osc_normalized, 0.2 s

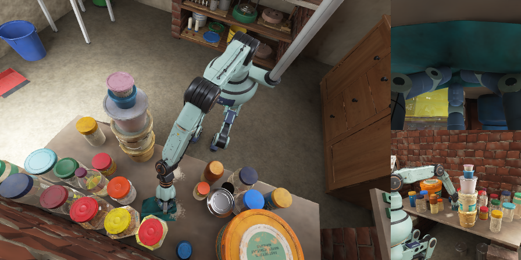R 675 -48 18, 55 24 -80, 0 96 28, 13, tips 0 -14 146, 13 7 146, -13 7 147. Base. Camera 765 11 977, -51 -8 -86, -37 92 13

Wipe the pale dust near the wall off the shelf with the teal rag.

[0.146, 0.183, 0.000, 0.000, 0.001, 0.029, 0.60, 0.000, 0.000, 0.000, 0.000, 0.000, 0.000, 0.000, 0.000, 0.000, 0.000, 0.000, 0.000]
